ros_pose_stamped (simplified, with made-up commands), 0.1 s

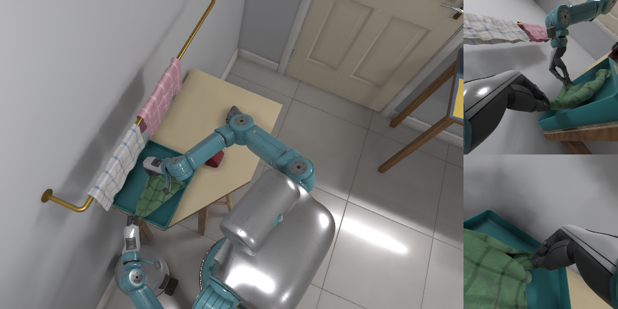R 557 -20 881, 12 7 -99, 99 6 12, 0, tips 14 41 125, 22 50 126, 5 52 125. L 485 161 885, 52 -53 -67, -48 46 -74, 0, tips 16 -41 126, 22 -54 127, 4 -47 126. Base. Camera 122 270 2213, 16 -38 -91, -82 -57 10
right_pose: {position: {x: 0.5570, y: -0.0202, z: 0.8811}, orientation: {x: 0.682, y: 0.728, z: 0.064, w: 0.019}}
right_gripper: {position: 0.0000}
right_thumb: {thumb_x: 0.0139, thumb_y: 0.0405, thumb_z: 0.1251}
right_index: {index_x: 0.0218, index_y: 0.0503, index_z: 0.1256}
right_middle: {middle_x: 0.0046, middle_y: 0.0517, middle_z: 0.1253}
left_pose: {position: {x: 0.4853, y: 0.1607, z: 0.8851}, orientation: {x: -0.354, y: 0.843, z: -0.378, w: 0.147}}
left_gripper: {position: 0.0000}
left_thumb: {thumb_x: 0.0155, thumb_y: -0.0415, thumb_z: 0.1259}
left_index: {index_x: 0.0216, index_y: -0.0540, index_z: 0.1265}
left_middle: {middle_x: 0.0045, middle_y: -0.0472, middle_z: 0.1255}
base: {forward: 0.0000, left: 0.0000, turn_left: 0.000}

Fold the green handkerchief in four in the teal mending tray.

right_pose: {position: {x: 0.5545, y: -0.0220, z: 0.8902}, orientation: {x: 0.679, y: 0.730, z: 0.073, w: 0.021}}
right_thumb: {thumb_x: 0.0157, thumb_y: 0.0541, thumb_z: 0.1208}
right_index: {index_x: 0.0203, index_y: 0.0412, index_z: 0.1229}
right_middle: {middle_x: 0.0047, middle_y: 0.0474, middle_z: 0.1231}
left_pose: {position: {x: 0.4866, y: 0.1593, z: 0.8945}, orientation: {x: -0.410, y: 0.835, z: -0.336, w: 0.148}}
left_thumb: {thumb_x: 0.0167, thumb_y: -0.0583, thumb_z: 0.1202}
left_index: {index_x: 0.0201, index_y: -0.0411, index_z: 0.1215}
left_middle: {middle_x: 0.0048, middle_y: -0.0425, middle_z: 0.1231}
base: {forward: 0.0000, left: 0.0001, turn_left: 0.000}
